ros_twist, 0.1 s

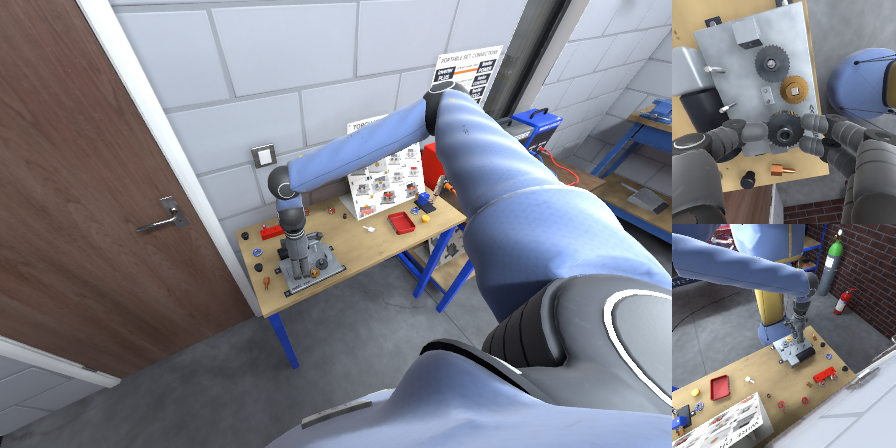R 632 -148 79, 0 0 -100, -97 25 0, 37, tips 0 -30 159, 15 29 160, -15 30 160. Base. Camera 130 -42 814, 62 -31 -72, -44 -90 0

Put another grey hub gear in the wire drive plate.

twist: {linear: {x: 0.002, y: 0.003, z: -0.020}, angular: {x: 0.05, y: -0.11, z: 0.00}}
gripper: {position: 0.022}
thumb: {thumb_x: 0.000, thumb_y: 0.000, thumb_z: 0.000}
index: {index_x: 0.000, index_y: 0.000, index_z: 0.000}
middle: {middle_x: 0.000, middle_y: 0.000, middle_z: 0.000}
cmd_vel: {linear: {x: 0.000, y: 0.000}, angular: {z: 0.00}}
